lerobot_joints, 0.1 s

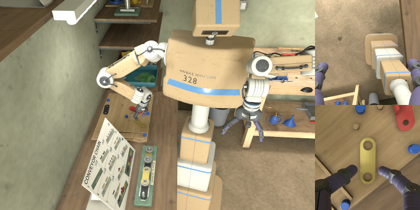R joints 39 59 -125 130 -51 -66 3, -14 -389 79, -14 -23 -96, -87 49 1, 33, tips 0 -25 146, 0 25 147. L joints 127 26 -104 107 -83 32 -100, 356 200 444, 0 0 -100, 0 -100 0, 126, tips 0 75 146, 0 -74 147. Torso joints 714. Base. Camera 1121 74 1160, -75 -22 -63, -28 96 0
{"right_j1.pos": 38.8, "right_j2.pos": 59.1, "right_j3.pos": -125.3, "right_j4.pos": 129.9, "right_j5.pos": -50.9, "right_j6.pos": -66.2, "right_j7.pos": 2.7, "right_grip.pos": 26, "right_thumb_x.pos": 0.0, "right_thumb_y.pos": -24.7, "right_thumb_z.pos": 146.3, "right_index_x.pos": 0.0, "right_index_y.pos": 25.2, "right_index_z.pos": 146.7, "left_j1.pos": 126.5, "left_j2.pos": 25.7, "left_j3.pos": -103.7, "left_j4.pos": 107.3, "left_j5.pos": -83.1, "left_j6.pos": 32.0, "left_j7.pos": -100.4, "left_grip.pos": 100, "left_thumb_x.pos": 0.0, "left_thumb_y.pos": 74.6, "left_thumb_z.pos": 146.0, "left_index_x.pos": 0.0, "left_index_y.pos": -74.1, "left_index_z.pos": 146.5, "t1.pos": 713.6, "forward.pos": 0.0, "left.pos": 0.0, "turn_left.pos": 0.0}

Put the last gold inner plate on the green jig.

{"right_j1.pos": 35.8, "right_j2.pos": 63.8, "right_j3.pos": -127.1, "right_j4.pos": 129.0, "right_j5.pos": -32.8, "right_j6.pos": -68.1, "right_j7.pos": -17.4, "right_grip.pos": 26, "right_thumb_x.pos": 0.0, "right_thumb_y.pos": -25.2, "right_thumb_z.pos": 146.4, "right_index_x.pos": 0.0, "right_index_y.pos": 24.9, "right_index_z.pos": 146.6, "left_j1.pos": 126.5, "left_j2.pos": 25.6, "left_j3.pos": -103.8, "left_j4.pos": 106.9, "left_j5.pos": -83.1, "left_j6.pos": 32.0, "left_j7.pos": -100.7, "left_grip.pos": 100, "left_thumb_x.pos": 0.0, "left_thumb_y.pos": 74.6, "left_thumb_z.pos": 146.0, "left_index_x.pos": 0.0, "left_index_y.pos": -74.1, "left_index_z.pos": 146.5, "t1.pos": 713.1, "forward.pos": -0.1, "left.pos": 0.0, "turn_left.pos": 0.0}
